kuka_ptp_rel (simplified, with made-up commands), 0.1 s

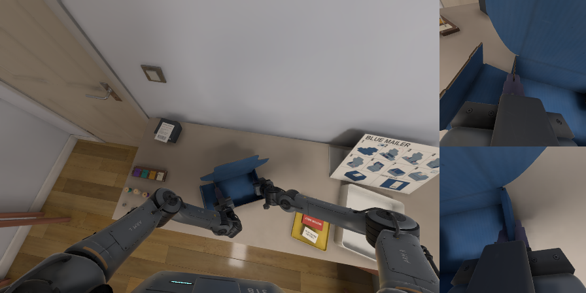R joints 38 42 -105 87 0 -34 83, 386 -194 905, 44 16 -88, 35 -94 0, 14. L joints 33 -5 -130 61 3 -99 144, 311 24 929, 78 40 -48, 46 -89 0, 2. Torso joints 734. Base. Head 5 69. Camera 216 5 1842, 36 3 -93, 9 -100 0

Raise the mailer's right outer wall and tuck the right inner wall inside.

R: GRIP(10.1)
L: GRIP(0.0)
